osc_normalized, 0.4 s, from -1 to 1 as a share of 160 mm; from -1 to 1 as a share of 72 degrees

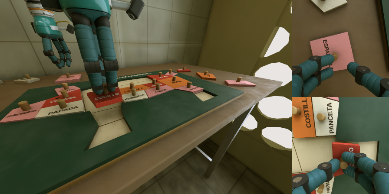R 366 80 69, 0 0 -100, -87 -49 0, 2, tips 0 -9 145, 12 10 146, -12 11 146. L 604 338 68, -1 -1 -100, -99 -17 1, 20, tips 0 19 145, 12 -18 147, -12 -18 146. Base. Head 0 28. Camera 193 0 133, 88 0 -47, 0 -100 0

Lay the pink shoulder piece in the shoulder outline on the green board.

[-0.018, 0.039, -0.108, 0.001, 0.005, -0.006, 0.99, 0.000, 0.000, 0.000, 0.000, 0.000, 0.000, 0.000, 0.000, 0.000, 0.023, 0.042, -0.118, 0.000, 0.000, 0.000, 0.67, 0.000, 0.000, 0.000, 0.000, 0.000, 0.000, 0.000, 0.000, 0.000, 0.000, 0.000, 0.000, 0.000, 0.000]
